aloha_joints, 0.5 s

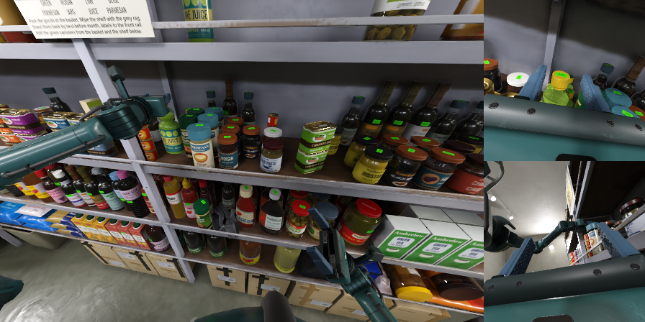R joints -1 25 -23 93 -12 75 -120, 364 -115 1083, 12 65 75, 98 -18 -1, 100. L joints 78 71 -68 115 8 -58 -103, 597 374 1311, 97 23 0, 23 -97 1, 56. Torso joints 495. Base. Head 10 35. Camera 116 15 1440, 81 14 -57, 17 -98 0
[1.364, 1.232, -1.190, 2.012, 0.142, -1.017, -1.796, 0.51, -0.023, 0.445, -0.399, 1.631, -0.214, 1.307, -2.090, 0.91, 0.495, 0.000, 0.000, 0.000, 0.175, 0.611]

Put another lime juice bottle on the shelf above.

[1.373, 1.177, -1.257, 1.889, 0.085, -0.960, -1.742, 0.51, -0.023, 0.445, -0.399, 1.632, -0.214, 1.307, -2.090, 0.91, 0.495, 0.000, 0.000, 0.000, 0.175, 0.612]
